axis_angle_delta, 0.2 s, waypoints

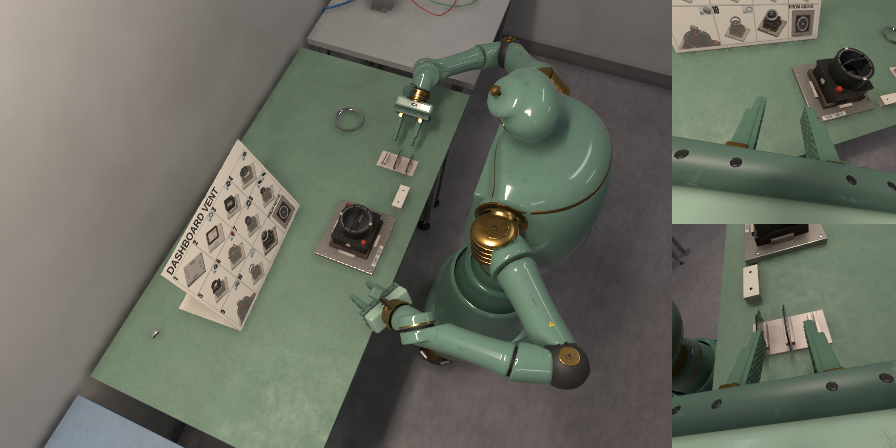R 413 -119 75, 0 82 -57, 100 0 0, 43. L 320 438 188, 74 -35 -57, -42 -91 1, 40. Base. Camera 133 892 1406, 23 -43 -87, -91 -40 -4

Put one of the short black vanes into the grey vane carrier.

right position: 0.0 3.0 -0.7; rotation: -1.00 -0.01 -0.04 0.6; gripper: 2.2
left position: 0.0 0.1 0.0
base: 0.0 0.0 0.0
